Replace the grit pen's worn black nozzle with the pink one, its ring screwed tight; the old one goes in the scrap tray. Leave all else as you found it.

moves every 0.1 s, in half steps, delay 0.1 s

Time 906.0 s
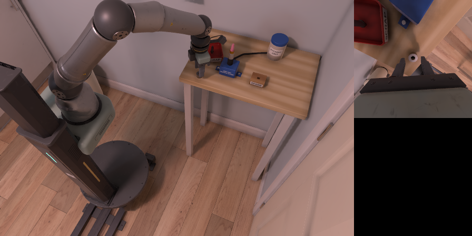C557 R514715445500600500527500404042e455609396

R500530500e515516495
R500526500
R500516500
hold
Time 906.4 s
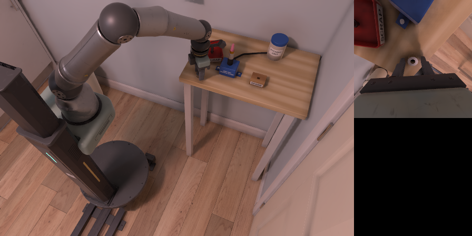C557 R515721445500600500527500404042e458612395

hold
hold
R500500500500500500460
R500500500500500500460
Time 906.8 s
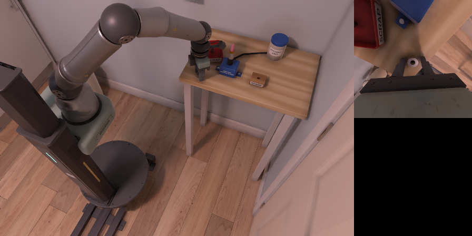C557 R515721445500600500527500404037e458612395

R500500500500500500473
hold
R500496500
R502482499
R504462500
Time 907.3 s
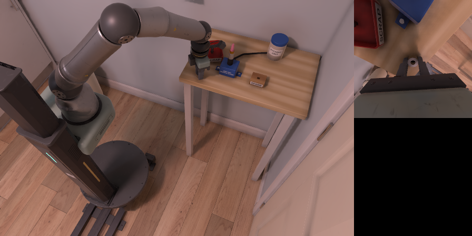C557 R514721445500600500527500404027e458612395

R510436502500498500500
R519418503500496500500
R530412504500494500500
R541414504500494500500
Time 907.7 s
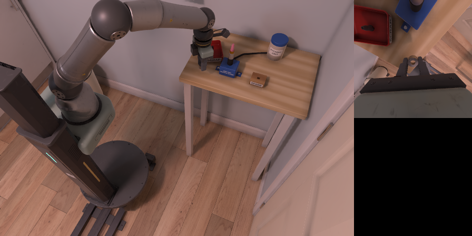C557 R518705445500600500529500404027e454608395

R549416507500494500500
R556420508500494500500
R563428510500494500500
R568434510500494500500
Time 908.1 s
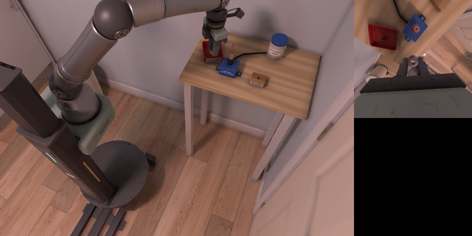C557 R529687447500600500534500406027e455608397

R573450512500494500500
R573470512500496500500
R553500507
R526520504499498498500
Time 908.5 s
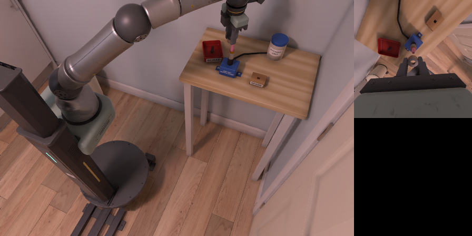C557 R545678449499600501537501407027e465618404

R509518500
hold
hold
hold
R500512500500496500500
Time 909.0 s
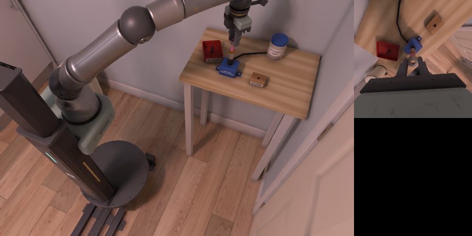C557 R547681450500600500538500407027e468621405

R500526500500492500500
R500532500500492500500
R500530500
R500526500
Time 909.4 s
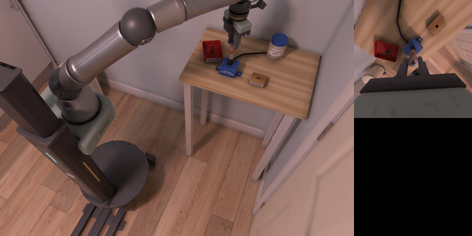C557 R547684450500600500541500409027e468622404

R500520500
R500516500
R500514500
hold
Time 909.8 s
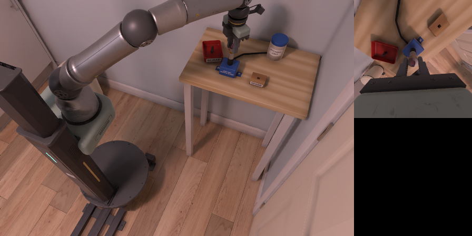C557 R547690450500600500542500409027e469623404

hold
R500502500500528500500
R500502500500562500500
R500502500500586500500e495494509
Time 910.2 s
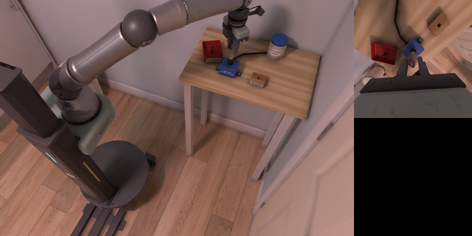C557 R547691450500600500534500406027e469622404

R500502500500600500500
R500502500500608500500
R501502497500610500500
R501502497500610500500
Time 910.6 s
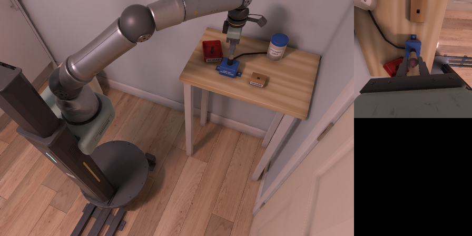C557 R547691450500600500472500404027e467621407

R501502497500608500500
R499502498500608500500
R499502498500610500500
R499502498500610500500
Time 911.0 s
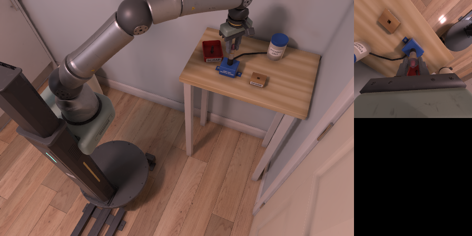C557 R547691450500600500406500466027e465618412

R499502498500608500500
R499502498500608500500e495494513
R499502498500610500500
R499502498500610500500
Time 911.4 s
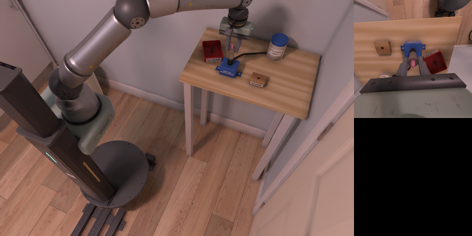C557 R547691450500600500412500547027e464617417

R499502498500608500500
R499502498500608500500
R499502498500608500500
R497502499501608502500
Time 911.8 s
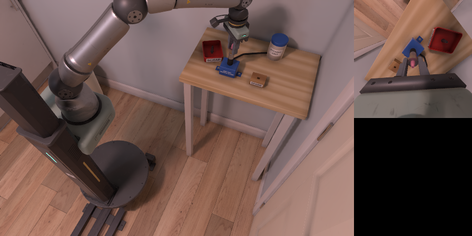C557 R547691450500600500476500597027e462616421

R497502499501610502500
R497502499500610500500
R497502499500608500500
R497502499500608500500
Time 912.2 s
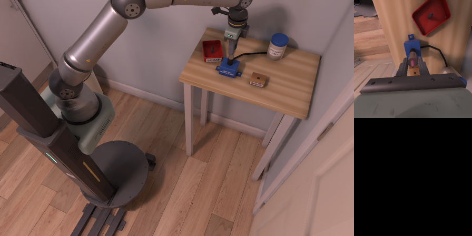C557 R547691450500600500556500583027e461616427

R498502501502610499500e496500515
R498502501502610499500
R500502500500608500500
R500502500500608500500
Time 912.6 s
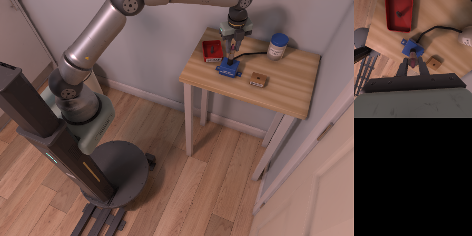C557 R547691450500600500599500513027e459616431

R500502500500608500500
R500502500500608500500
R500502500500606500500
R500502500500592500500
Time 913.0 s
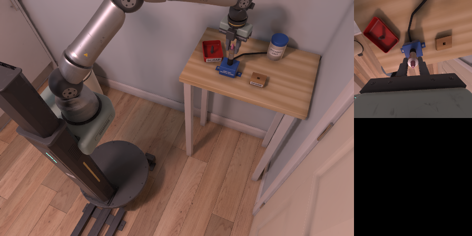C557 R547691450500600500577500436027e458617436

R500502500500574500500
R500502500500542500500
hold
hold
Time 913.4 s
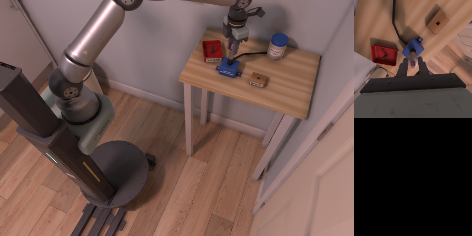C557 R547691450500600500532500405027e458618440

R500502500500500500511
hold
R500500500502494499500
R500498500502470499500
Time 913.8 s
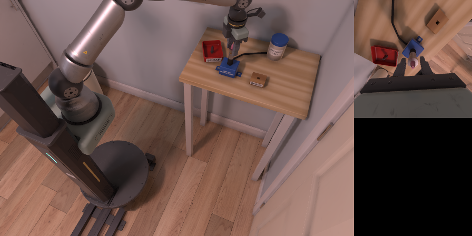C557 R547692450500600500531500405038e458619440

R500498500500442500500
R500500500498416501500
R500502500500398500500e508494473
R502500499500392500500
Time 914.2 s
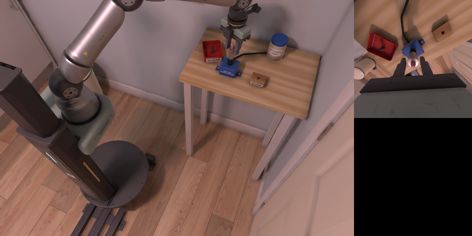C557 R546692450500600500560500420038e458618437

R502498499500392500500
R498500501500392500500
R500500500500392500500
R500500500500390500500
